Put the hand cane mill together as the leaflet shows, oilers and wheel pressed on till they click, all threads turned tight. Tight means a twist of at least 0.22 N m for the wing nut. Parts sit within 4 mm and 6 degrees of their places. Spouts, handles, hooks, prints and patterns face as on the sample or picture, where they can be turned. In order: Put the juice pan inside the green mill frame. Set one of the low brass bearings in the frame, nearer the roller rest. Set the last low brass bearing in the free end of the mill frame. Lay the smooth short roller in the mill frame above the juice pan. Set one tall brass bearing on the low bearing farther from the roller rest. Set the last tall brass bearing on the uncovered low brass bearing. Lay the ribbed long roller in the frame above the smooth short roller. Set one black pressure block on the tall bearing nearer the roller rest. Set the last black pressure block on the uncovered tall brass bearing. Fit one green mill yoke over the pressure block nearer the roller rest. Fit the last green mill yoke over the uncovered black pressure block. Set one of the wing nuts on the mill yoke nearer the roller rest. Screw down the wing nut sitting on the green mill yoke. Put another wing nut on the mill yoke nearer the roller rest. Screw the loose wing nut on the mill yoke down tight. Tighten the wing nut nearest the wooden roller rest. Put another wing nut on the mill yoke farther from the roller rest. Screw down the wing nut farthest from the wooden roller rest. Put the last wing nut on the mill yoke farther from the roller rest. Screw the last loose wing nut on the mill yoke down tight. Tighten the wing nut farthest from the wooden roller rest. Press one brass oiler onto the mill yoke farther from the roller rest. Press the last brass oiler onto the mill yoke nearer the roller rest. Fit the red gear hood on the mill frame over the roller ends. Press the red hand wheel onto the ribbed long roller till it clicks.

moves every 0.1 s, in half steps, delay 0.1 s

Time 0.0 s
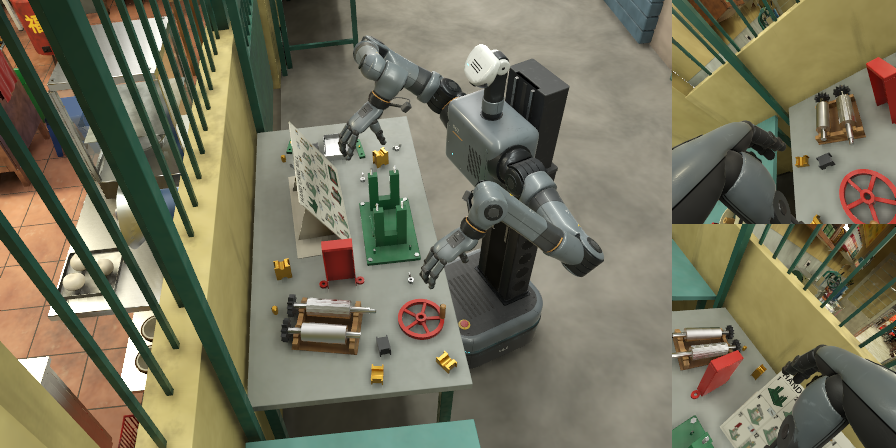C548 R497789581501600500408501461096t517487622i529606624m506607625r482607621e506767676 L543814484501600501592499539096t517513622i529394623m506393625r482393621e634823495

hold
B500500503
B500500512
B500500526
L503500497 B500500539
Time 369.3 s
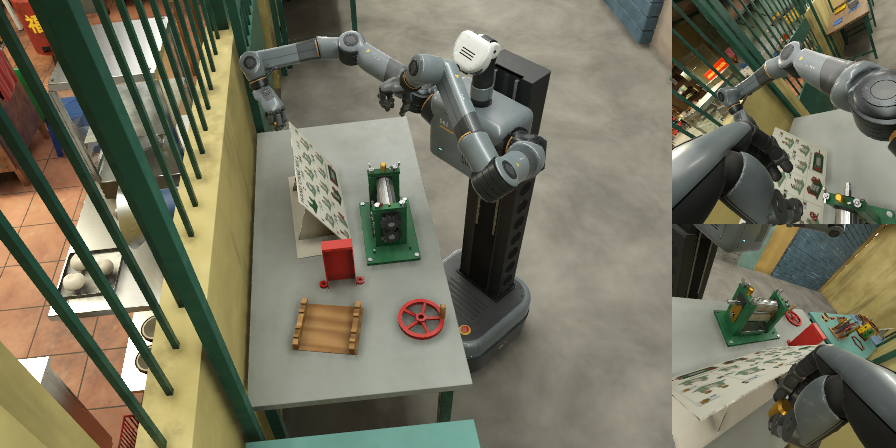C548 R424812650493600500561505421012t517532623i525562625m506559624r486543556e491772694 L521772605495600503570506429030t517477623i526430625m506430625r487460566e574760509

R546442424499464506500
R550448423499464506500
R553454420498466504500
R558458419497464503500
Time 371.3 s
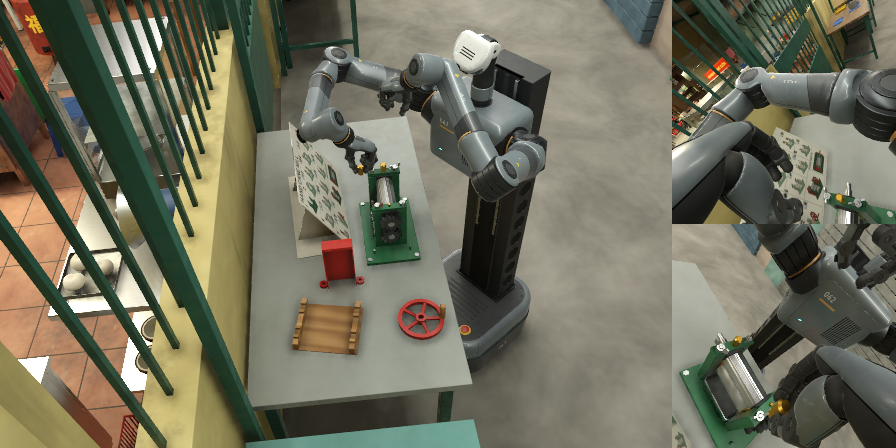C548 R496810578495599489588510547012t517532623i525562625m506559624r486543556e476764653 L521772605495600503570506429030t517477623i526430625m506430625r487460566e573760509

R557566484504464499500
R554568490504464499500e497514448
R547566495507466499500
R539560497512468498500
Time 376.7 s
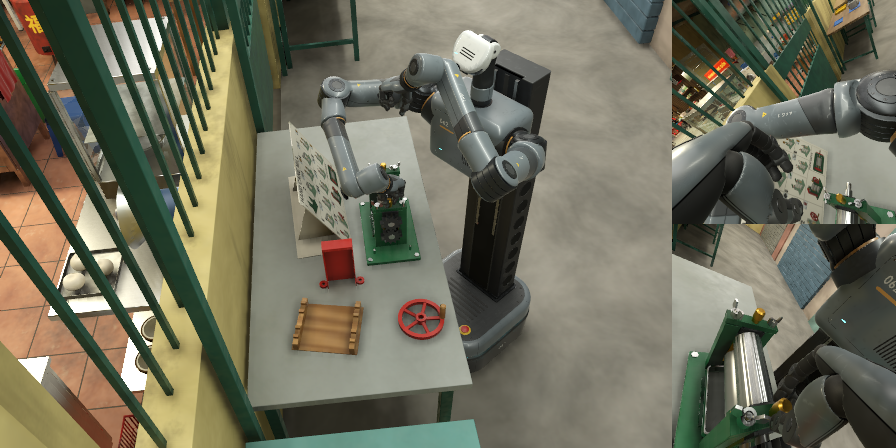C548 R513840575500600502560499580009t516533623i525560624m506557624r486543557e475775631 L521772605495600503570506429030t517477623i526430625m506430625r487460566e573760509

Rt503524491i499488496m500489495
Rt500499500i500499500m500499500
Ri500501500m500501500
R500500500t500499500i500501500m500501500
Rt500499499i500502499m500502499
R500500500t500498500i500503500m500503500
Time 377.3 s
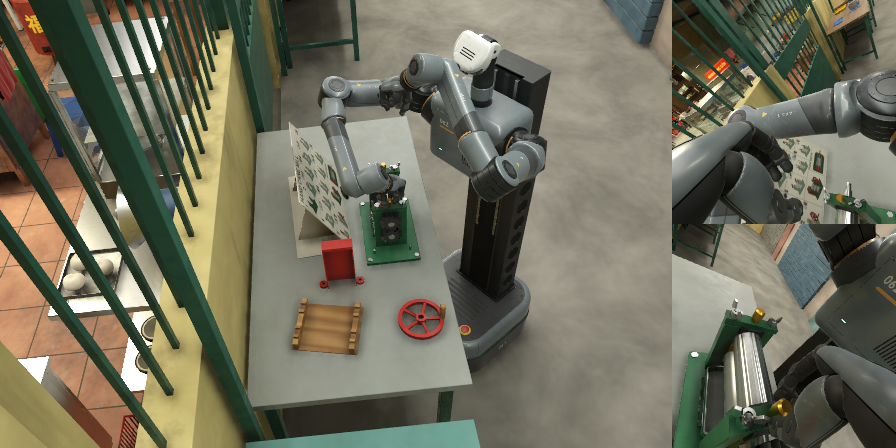C548 R513840575500600502560499580014t517530623i525562624m506558624r486543557e475775631 L521772605495600503570506429030t517477623i526430625m506430625r487460566e574760509

Rt500492500i501510500m500512500r500498504
Rt500493500i501510500m500513500r500498506
Rt500496500i500505500m500509500r500498507
Ri500500501m500508502r500499506
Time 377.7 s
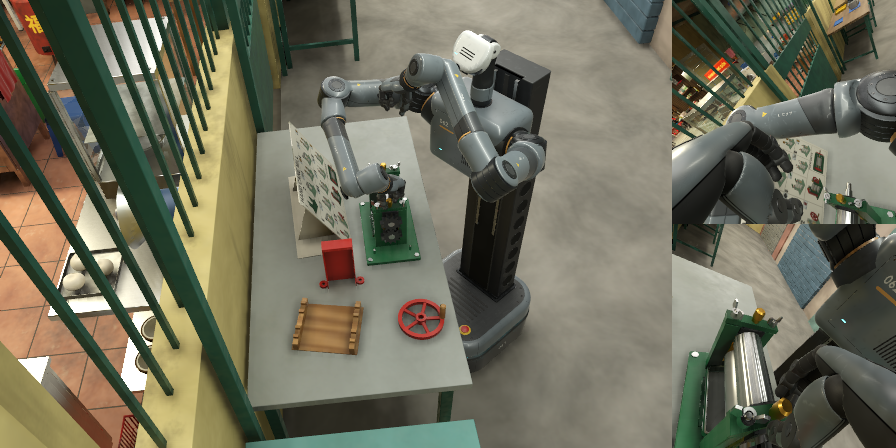C548 R513840575500600501560499580029t516523623i526572624m506566623r487541561e475774631 L521772605495600503570506429030t517477623i526430625m506430625r487460566e573760509

R505492503i500498501m500507502
R507482505m500508502r500500502
R510466502500502500500
R510452500500506500500m500503501r500500501
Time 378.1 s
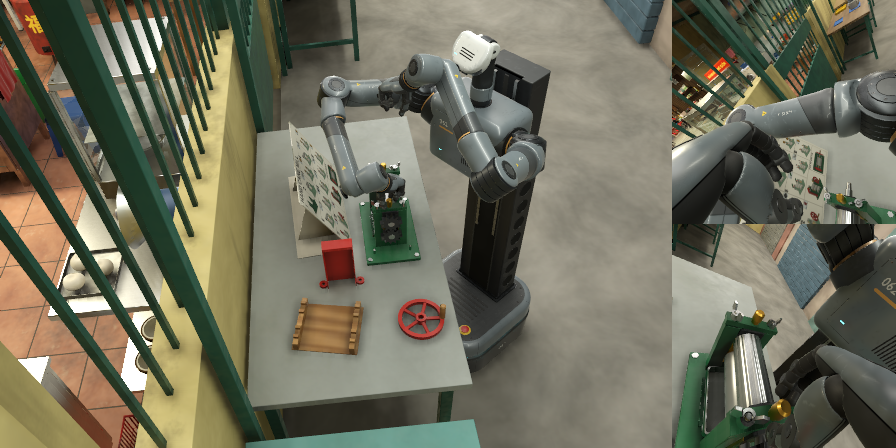C548 R513837576500600502560499580032t516523623i526570625m506573625r487540566e475773632 L521772605495600503570506429030t517477623i526430625m506430625r487460566e573760509

R512436495500514500500m500497500
R519420492500522500500
R528410490500528500500
R537404488500532500500m500498500
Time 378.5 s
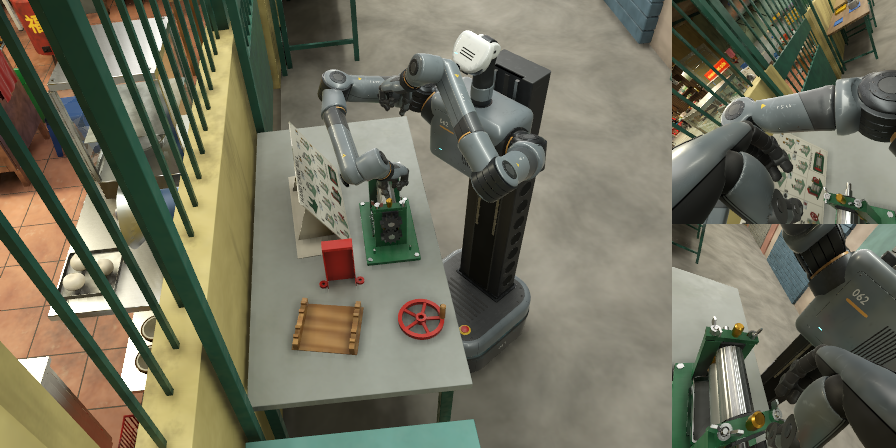C548 R517822574500600502570499572031t516523623i526570625m506571625r487540567e477767634 L521772605495600503570506429030t517477623i526430625m506430625r487460566e573760509

R543404486500536500500m500499500e516456507
R549406484500536500500
R550414485500534500500
R547426488500530500500
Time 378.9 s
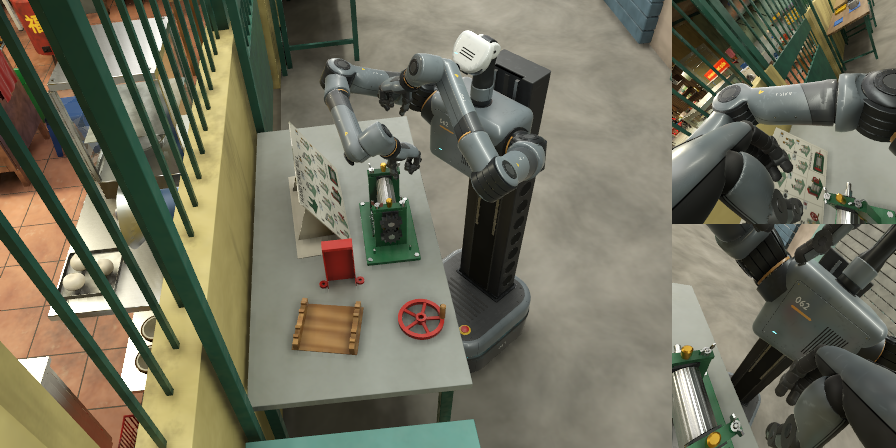C548 R525803571499600502584500554031t516523623i526570625m506570625r487540567e479760635 L521772605495600503570506429030t517477623i526430625m506430625r487460566e573760509

R539442491499524498500
R527460496499516498500
R514480499500508500500
R504494499500504500500
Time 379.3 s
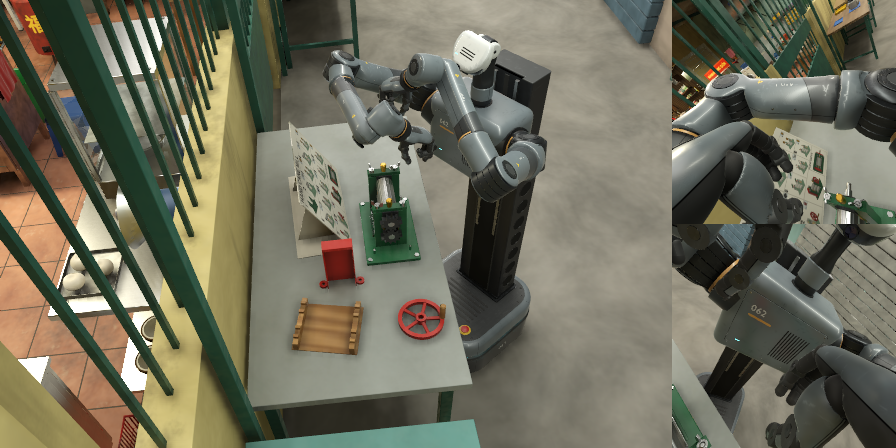C548 R534790569500600502593500537031t516523623i526570625m506570625r487540567e482754636 L521772605495600503570506429030t517477623i526430625m506430625r487460566e573760509

hold
hold
R500500500
hold
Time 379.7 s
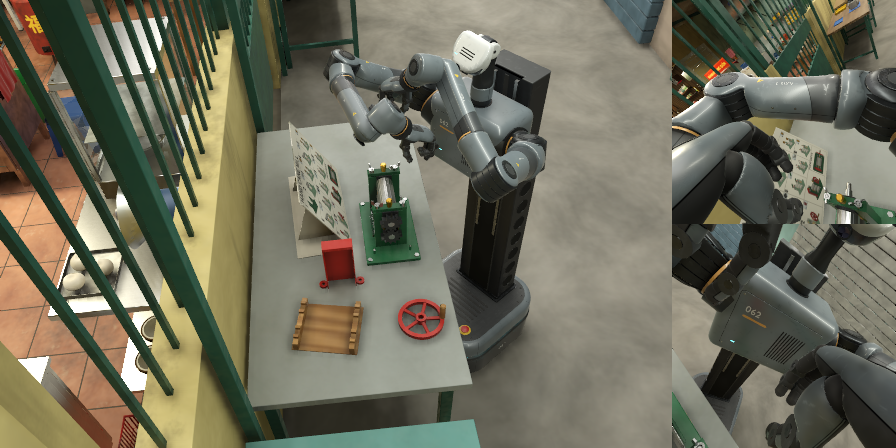C548 R534789569500600502593500536031t516523623i526570625m506570625r487540567e482754636 L521772605495600503570506429030t517477623i526430625m506430625r487460566e573760509

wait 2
B500500499
B500500492
B500500479
R500500503 B500500463
L498500504 B500500449
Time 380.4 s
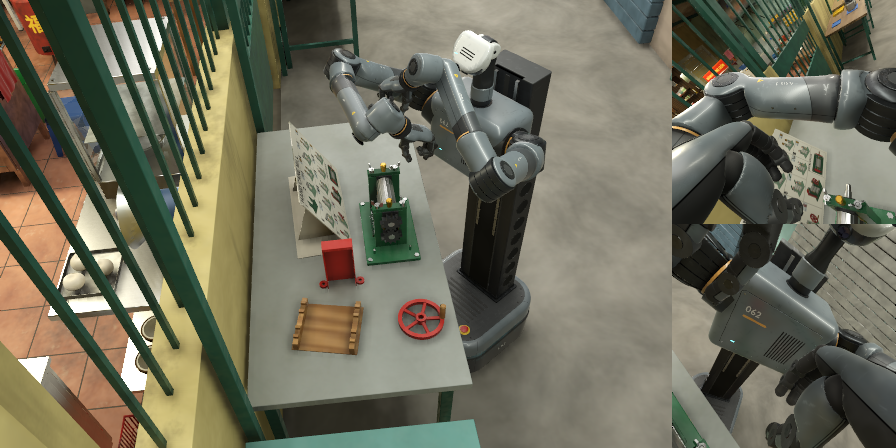C548 R532789571500600502595500532031t516523623i526570625m506570625r487540567e483754642 L521772607495600504567506426030t517477623i526430625m506430625r487460566e567760510

R497500505 B500500440
L499500506 B500500433
R500500503 B500500428
B500500426
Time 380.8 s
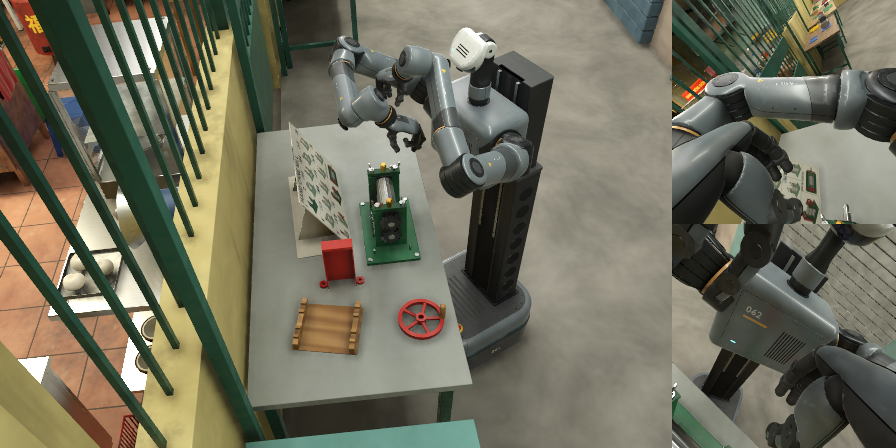C548 R525790582500600502599500517031t516523623i526570625m506570625r487540567e488754658 L519772620496600504555506417030t517477623i526430625m506430625r487460566e552760515

B500500427
B500500431
L500500500 B500500437
B500500447
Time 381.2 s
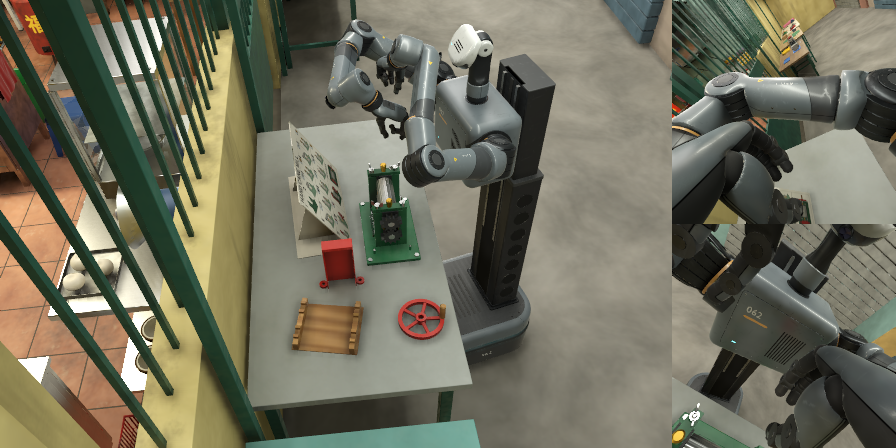C548 R518790601501600502600500492031t516523623i526570625m506570625r487540567e501754685 L522772638497600505533506406030t517477623i526430625m506430625r487460566e526760530

B500500458
R502500496 B500500472
B500500486
R501500494 L499500496 B495500497
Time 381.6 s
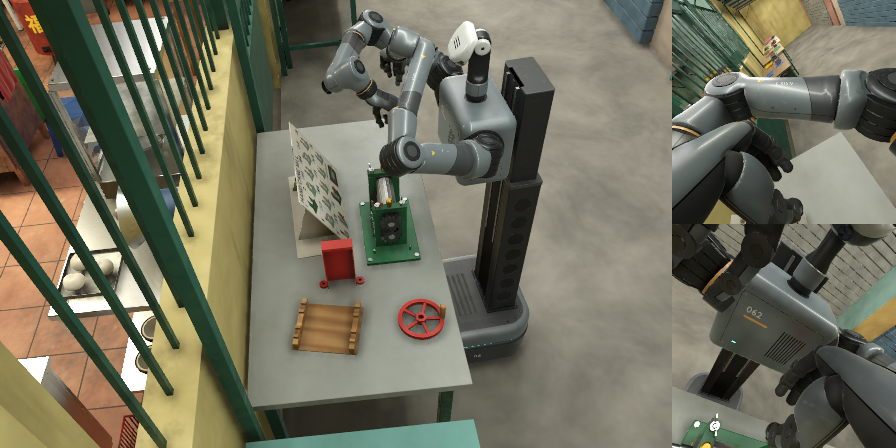C548 R517790610501600502598500481031t516523623i526570625m506570625r487540567e508754693 L524772647497600505522506403030t517477623i526430625m506430625r487460566e518760537

B483500501
R504498499 B467500501
B455500500
B448500499
